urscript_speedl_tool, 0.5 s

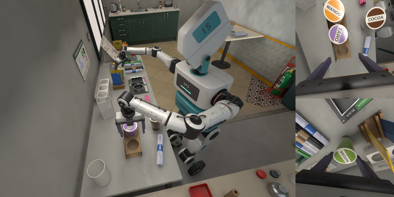R -344 733 1287, -38 88 27, -58 0 -82, 92. L -117 665 441, -1 100 0, 99 1 16, 114. Base. Camera 862, -3 68 74, 100 5 0

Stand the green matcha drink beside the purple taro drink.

speedl(in_tool([-0.107, 0.005, -0.200, -0.17, 0.01, -0.32]), a=5) # right
rq_move(83) # right
speedl(in_tool([-0.239, 0.039, -0.002, 0.00, 0.00, 0.00]), a=5) # left
rq_move(28) # left
set_base([0.000, 0.000, 0.000])
